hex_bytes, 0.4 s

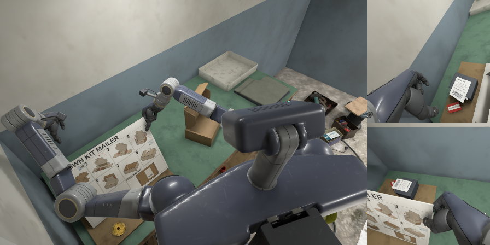R -183 778 677, -20 78 -60, -58 39 71, 0, tips 15 38 124, 17 51 125, 6 44 69, -10 40 61, -21 40 55. L -501 687 572, 0 100 0, 17 0 -99, 37, tips 15 -11 125, 15 -83 125, 7 -43 74, -9 -40 66, -21 -39 60. Base. Camera 1840, -1 74 67, 100 1 0

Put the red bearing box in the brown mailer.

5E580E6A4800800800FFE8008008008008008008008017D280280C7D47F78007E77A97F09E57FA8058649B6800800800800800800800800800800800800800800800800800800
